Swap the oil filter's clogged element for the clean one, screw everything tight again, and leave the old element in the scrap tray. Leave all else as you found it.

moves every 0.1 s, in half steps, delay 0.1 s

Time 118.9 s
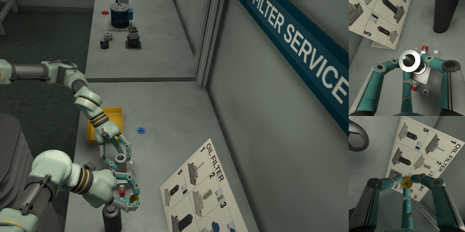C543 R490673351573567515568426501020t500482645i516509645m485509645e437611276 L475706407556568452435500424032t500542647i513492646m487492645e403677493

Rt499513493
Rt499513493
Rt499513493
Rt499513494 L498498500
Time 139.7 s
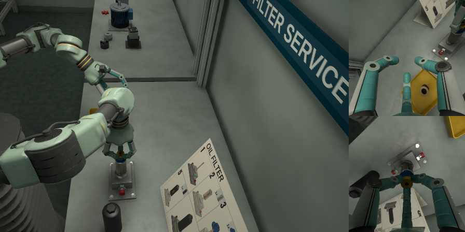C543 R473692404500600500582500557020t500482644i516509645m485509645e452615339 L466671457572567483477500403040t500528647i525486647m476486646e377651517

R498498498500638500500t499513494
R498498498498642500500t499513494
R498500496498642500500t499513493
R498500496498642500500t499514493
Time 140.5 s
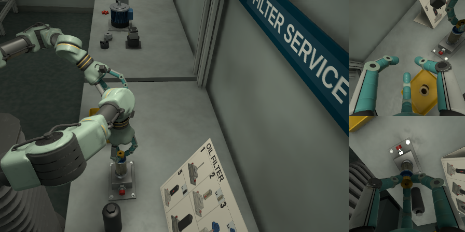C543 R474692404499600500561500421020t500482645i516509645m485509645e453617338 L465671457572567483477500403040t500528647i525486647m476486646e377651517

R498500498498642500500t499514493
R498498498498642500500t499513494
R498498498498644498500t499513494
R498500496498644500500t499513494m518487489
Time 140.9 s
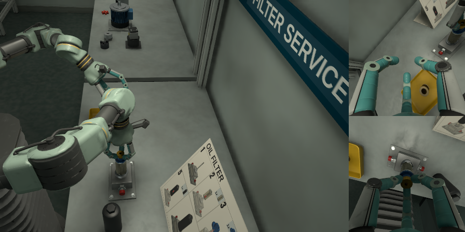C543 R473692404499600500486500401020t500482644i516509645m485509645e454619337 L466671457572567483477500403040t500528647i525486647m476486646e377651517

R498500496498642500500t499513494
R498500496500642500500t499513494
R498500498500642498500t499514493
R498500498498644500500t499513493
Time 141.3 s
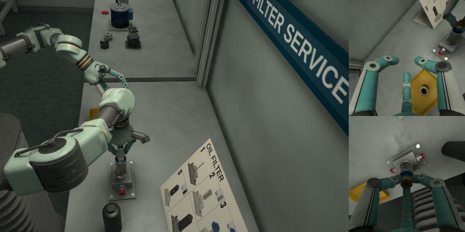C543 R473692404499600500419499441020t500482644i516509644m484508645e454620337 L465671457572567483477500403040t500528647i525486647m476486646e377651517

R498500498498644500500t499513493
R498500498498642500500t499513494i485493492m518488489
R498500498498642500500t499513494
R498500496500642500500t499513494
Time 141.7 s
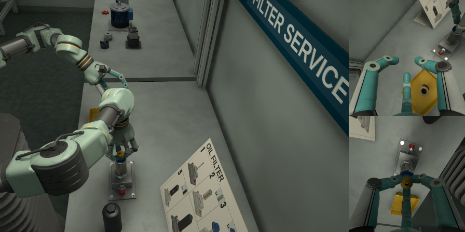C543 R473693404500600500402500517020t500482644i516509645m485509645e454622336 L466671457572567483477500403040t500528647i525486647m476486646e377651517

R498500496500644500500t499513494m518488488
R498500496498642500500t499513494
R498500496498642500500t499513494
R498500496498642500500t499513494m517488489
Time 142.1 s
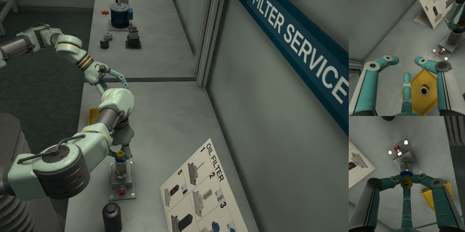C543 R473693404500600501444499583020t500482644i516509645m485509645e455624336 L466671457572567483477500403040t500528647i525486647m476486646e377651517

R498500496498644500500t499513494
R498500496498644500500t499513494
R498500498498634500500t499513494i485492492m518488489e506556502
R498500498500608498500t499513494e508598503
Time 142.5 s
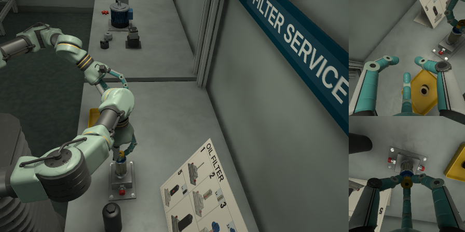C543 R473693404500600500520500598020t500482644i516509645m485509645e455627336 L466671457572567483477500403040t500528647i525486647m476486646e377651517

R498500496500582500500t499513494m518487489e503624508 Le504502498
R496500496500564500500t499513494e497626514
R496500496500558500500t499513494
R496500496500554500500t499513494
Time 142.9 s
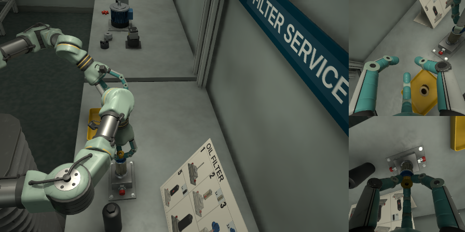C543 R474693404500600500567500574020t500482645i516509645m485509645e456643336 L466671457572567483477500403040t500528647i525486647m476486646e377651517

R496500496500540500500t499513494
R496500496500524500500t499513494
Rt499513494i484493492
R496500498t499513494
